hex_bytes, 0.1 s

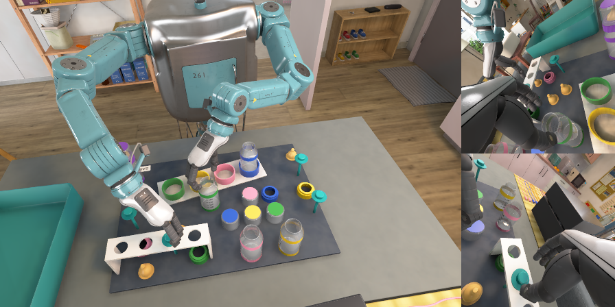R -179 589 325, 0 100 -1, 77 0 -64, 48, tips 15 15 124, 21 78 125, 4 79 125. L -98 584 481, 0 100 0, 64 0 77, 53, tips 15 -13 124, 21 -81 126, 4 -81 125. Base. Camera 734, -3 72 69, 100 5 0

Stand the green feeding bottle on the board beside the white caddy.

8008008008008008009DE8008008008007F28008008008007FD7FA862800800800727800800800800800800800800800800800800
